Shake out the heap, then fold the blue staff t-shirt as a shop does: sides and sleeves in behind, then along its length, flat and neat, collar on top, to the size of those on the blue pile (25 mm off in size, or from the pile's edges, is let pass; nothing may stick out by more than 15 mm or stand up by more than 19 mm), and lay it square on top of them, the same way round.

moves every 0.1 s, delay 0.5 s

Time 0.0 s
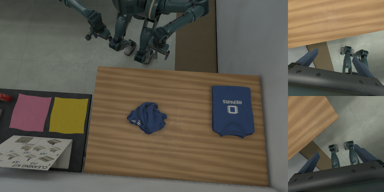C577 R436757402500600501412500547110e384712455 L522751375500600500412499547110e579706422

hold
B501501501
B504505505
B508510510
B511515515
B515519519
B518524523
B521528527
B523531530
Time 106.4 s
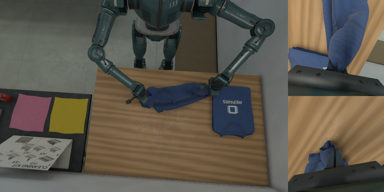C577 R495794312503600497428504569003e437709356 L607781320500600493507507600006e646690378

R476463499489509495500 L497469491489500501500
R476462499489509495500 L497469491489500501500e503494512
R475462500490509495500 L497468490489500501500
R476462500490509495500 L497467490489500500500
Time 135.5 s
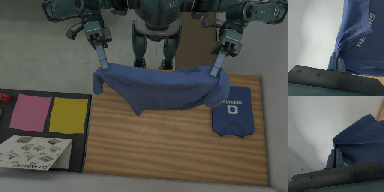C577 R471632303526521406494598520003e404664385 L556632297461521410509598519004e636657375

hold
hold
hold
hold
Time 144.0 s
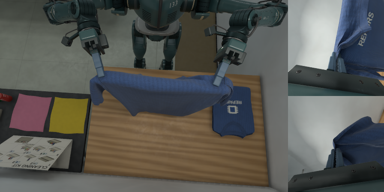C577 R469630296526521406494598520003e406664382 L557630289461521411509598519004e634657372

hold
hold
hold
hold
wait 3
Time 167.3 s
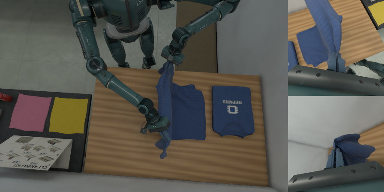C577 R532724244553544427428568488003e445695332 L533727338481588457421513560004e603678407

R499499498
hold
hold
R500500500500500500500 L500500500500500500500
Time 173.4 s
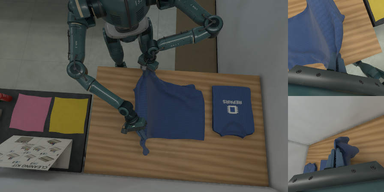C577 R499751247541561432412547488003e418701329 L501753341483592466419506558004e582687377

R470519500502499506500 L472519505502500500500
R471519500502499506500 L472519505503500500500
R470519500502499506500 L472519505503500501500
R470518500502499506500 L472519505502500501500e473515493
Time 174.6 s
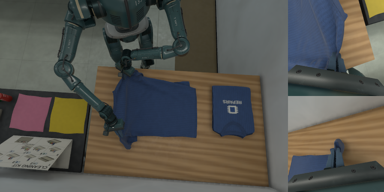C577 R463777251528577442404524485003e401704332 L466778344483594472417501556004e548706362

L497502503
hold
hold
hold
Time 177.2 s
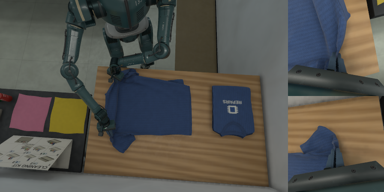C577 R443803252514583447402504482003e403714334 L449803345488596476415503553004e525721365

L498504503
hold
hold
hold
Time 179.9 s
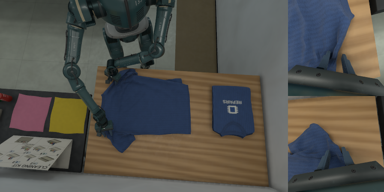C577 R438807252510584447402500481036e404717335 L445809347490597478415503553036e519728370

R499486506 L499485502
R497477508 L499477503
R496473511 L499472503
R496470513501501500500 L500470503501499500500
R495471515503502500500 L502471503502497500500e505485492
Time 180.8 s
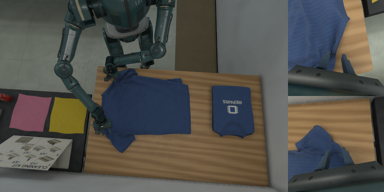C577 R437800255510584447402500481036e395710335 L444801348490597478415503553036e521724367

R491474519505502499500 L511474502502497500500
R491475519505502499500 L512475502502497500500
R492480516504502500500 L511479501502498500500
R494486511 L509486500502499500500
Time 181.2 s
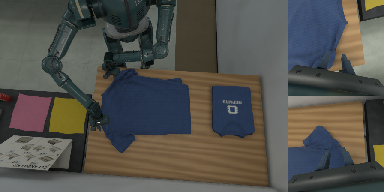C577 R434786262509587451401502484036e385701337 L446787350491598480413502549036e524718364

R497493505501501500500 L505493500501499499500e503494498
Re500496500 Le500495498
hold
hold
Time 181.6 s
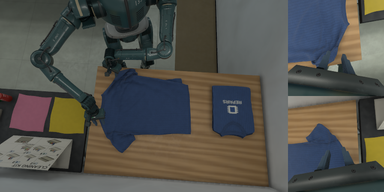C577 R431776270509589456401503487036e376694342 L450776351492598482411501546036e529714362

hold
B501503498
B501508493
B502513488
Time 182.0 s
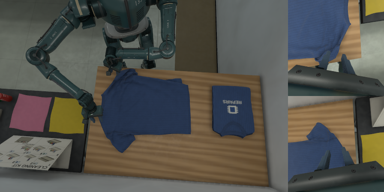C577 R429770274508591458401504489036e374692344 L453771351493599484410501544036e531711361

B504518484
B505523480
B505527476
B506530473
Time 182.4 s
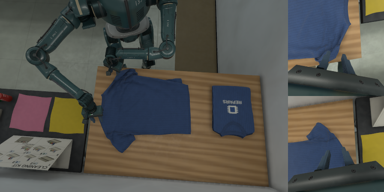C577 R429770274508591458401504490036e374692344 L453771351493599484410501544036e532711361

L500500500 B507532471
B507534469
B508536468
B508536468
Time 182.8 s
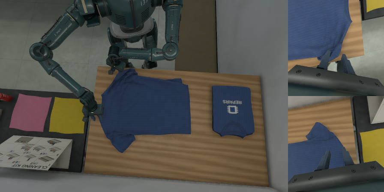C577 R429771277505591458400504495036e378692349 L457771353492599485413501549036e536711359

B508536468
B507534469
B506532471
B506529474
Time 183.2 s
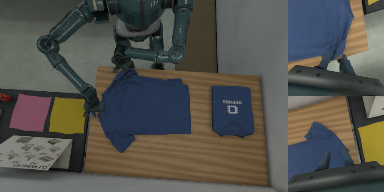C577 R430771282502591458400504504036e385692358 L465771355491599485418501557036e543711354

B506526477
B505522480
B503517484
B502512489
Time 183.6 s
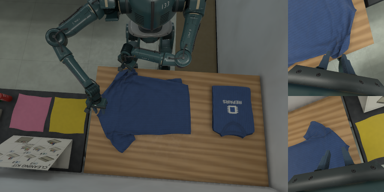C577 R432770287497591458401504514036e394692367 L473771356489599486424501564036e551711348

B501507494
hold
hold
hold
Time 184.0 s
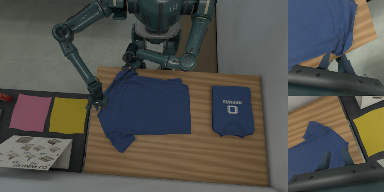C577 R433770291495591458402504520036e401692374 L479771357489599487428501569036e557711343

hold
hold
R503500509502503499506 L510500498500502499506
R506501520503507498500 L520500497501504499500
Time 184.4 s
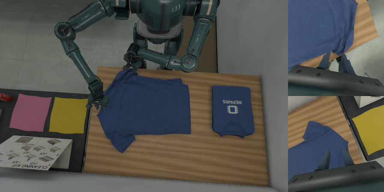C577 R434770292494591458402504522036e404692376 L481771357488599487429501571036e558711342

R511501530505510498500 L532501495502507498500
R514502537507513497500 L540502494502509497500
R515503540508514497500 L543503493502510496500
R515505540508514496500 L542503494502510497500
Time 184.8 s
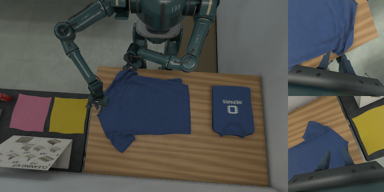C577 R434770292494591458403504522036e404692376 L481771357488599487429501571036e558711342

R515506539507514496500 L541504495502509497500e537493497
R515506538508514497500 L539505496503509496500e534493499
R515506536508514497500 L538505496503510496500e532493501
R516506535508515496500 L537505496502510496500
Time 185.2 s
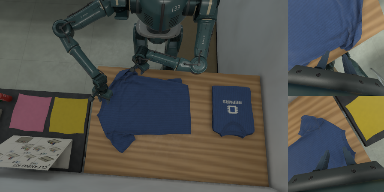C577 R438771304492594466407505536042e401691379 L493771355490599490436501577042e570710339

R516506534508515496500 L535505496502510497500
R517506532507514496500e501502499 L534506497502510497500
R517506530505514497500e501503499 L533507498501509497500
R517507528503515497500e501504499 L531507499501508498500
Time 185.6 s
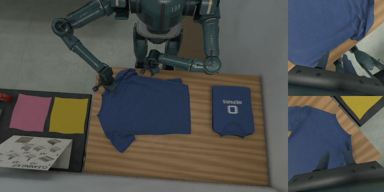C577 R445773323490598480419504558042e400692382 L513773352495600496450501587042e587708337

R516509527502516497500 L531508499500507499500
R516509526501517498500 L530509499500507500500
R517510526501517498500 L529511500500507500500
R517511525501516498500 L527513500500507500500
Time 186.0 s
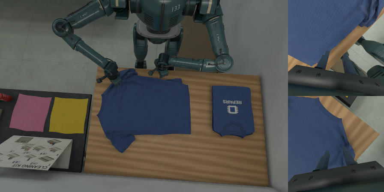C577 R453775337493599492433501575042e400693382 L529776351499600500464500593042e600706339

R517513523500516498500 L526515501500507499500
R518514523500516498500 L526515501500507499500
R518515522501517498500 L525516502500507500500
R518515521501517498500 L524517503500507500500e518499512
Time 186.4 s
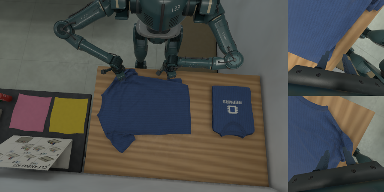C577 R460779349495600496454501589042e400696382 L542779350500600500474500597042e613705343

R518516520501516498500 L523518503500508500500e515499511
R517516518500516498500 L521518503499507500500
R514513514500513498500 L517516503499506500500
R510509510500509498500 L512511503500504500500
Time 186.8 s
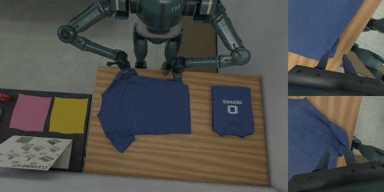C577 R468785360497600498477501597042e402702380 L554786351500600500485500599042e623705348

R505505505500505499500 L506505501
hold
hold
hold
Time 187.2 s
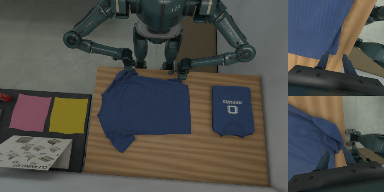C577 R475791368499600500501500600042e406710377 L563794352500600500496500600042e630705354

hold
hold
L499500500
hold
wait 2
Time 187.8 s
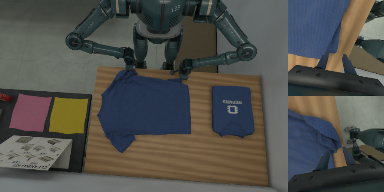C577 R477793370500600500507500600042e407713377 L566796353500600500498500600042e632706356

R501504503500501500484 L500502500500501500490
R502508507 L500505500
R503512509500502500500 L500509500500501500500
R504514510501503500500 L501511500500501500500
R504516510501504500500e506509498 L501513500500502500500
R503517508500503500500 L501514499
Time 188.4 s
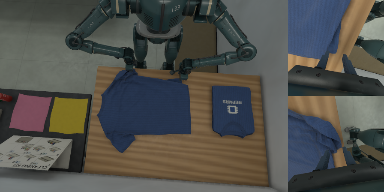C577 R477793370500600500507500600042e407713377 L565796353500600500498500600042e632706355

R501517504500503500500 L500514500500501500500
R501517502500503500500 L500515500
R501518500 L500516499500501500500
R500518499 L500517498
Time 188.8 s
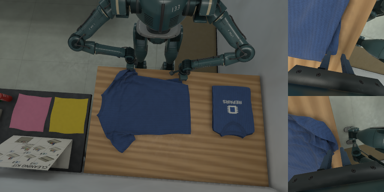C577 R479798373500600500510500599026e408716378 L566799353500600500500500600032e631708355

R500514497 L499514497
R500510497 L500511498
R499507497
L500508499
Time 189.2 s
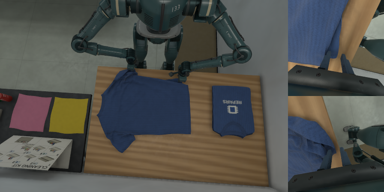C577 R480806376500600500515500599026e411720377 L566806352500600500502500600032e629711355

R499507498
hold
R499507498501500500505
R499505498
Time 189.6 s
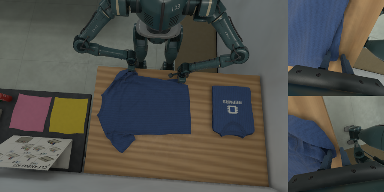C577 R480810375500600500515500599026e412723377 L566810352500600499502501600031e628714355

R499503498 L501507499
R499500498 L501506499
R499497498
R499495499 L501505500
R499495499
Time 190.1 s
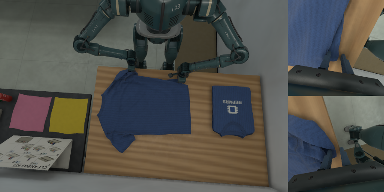C577 R480810375500600499515501599028e412723377 L565810352500600499502501600031e628714355

R500497497
R500499495
R500501495
R500501496
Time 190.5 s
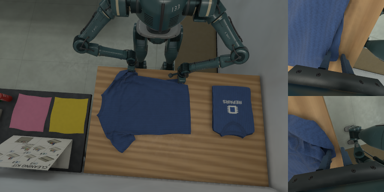C577 R480810375500600500515500599030e412723377 L565810351500600499502501600031e628714355

R500503498
R500505499
R500506500
R500505500
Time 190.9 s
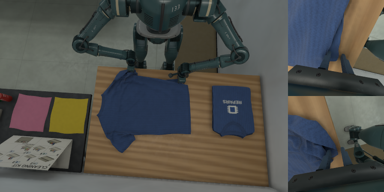C577 R479808374500600500515500599030e411722377 L565810351500600499502501600032e628714355

hold
hold
R500503500501500500470 L501505500501500499468
hold
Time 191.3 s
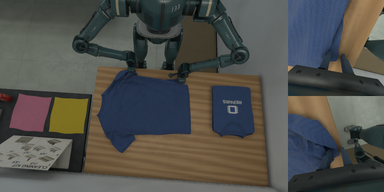C577 R479810373500600500515500599030e412722377 L565810352500600499502501600032e628714355

hold
L501505503
hold
hold
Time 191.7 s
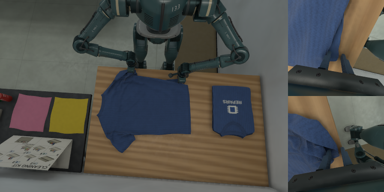C577 R479810373500600500515500599030e412722377 L565810352500600499502501600032e628714355

hold
hold
hold
hold
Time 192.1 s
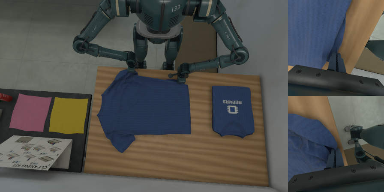C577 R479810372500600500515500599003e412722377 L565810351501600499502501600003e627714355

R498500503 L503501506
R496495506501499500500 L505497509
R494488507500498500500 L507491511
R494483508500498500500 L508485512e511489505
R492482506500497500500 L509483511
R492482504500497500500e490485504 L508483509
R492481503500496500500 L508484507500500500500
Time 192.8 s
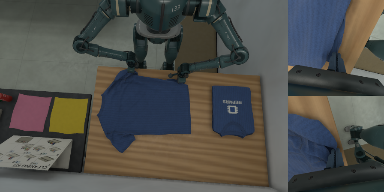C577 R479810373500600500515500599003e412722377 L566810352501600499502501600002e628714355

R491481501500495500500 L508484507
R490482500501494501500 L508485506
R490482499501493501500 L508485505
R490481498500493500500 L508485504
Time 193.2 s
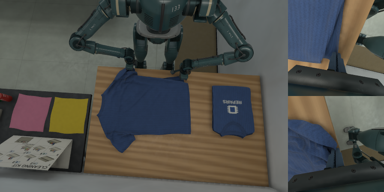C577 R476803376500600500512500599003e408718380 L569804356501600500502500600002e632710357

R489481497500494500500 L509485504
R489481496500494500500 L508486503
R489482495500494500500 L507486502
R491486495500495500500 L506489501
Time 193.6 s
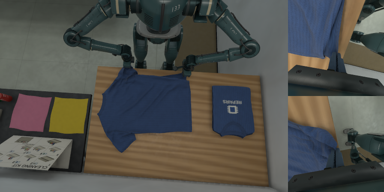C577 R473796376500600500506500600003e403712383 L572798359500600500502500600002e638706361

R494490495500497500500 L505492501
R497495497
hold
R500500500
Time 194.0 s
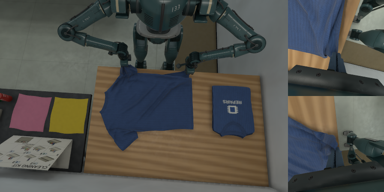C577 R468788375500600501496499600003e399705387 L576791361500600500502500600002e642702366

hold
hold
hold
hold
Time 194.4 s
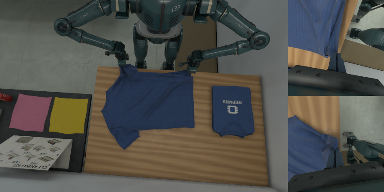C577 R465782373500600500490500599003e397701391 L578787361500600500502500600002e645699368

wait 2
L502505501
L504510502
L506516502
L506521503
L506523503
L506524503e500514505
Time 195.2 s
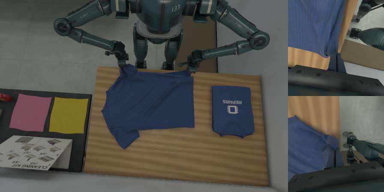C577 R465782373500600500490500600003e397701391 L578787361500600500502500600002e645699368

L506524503
L505523502
L504518502
L503513501
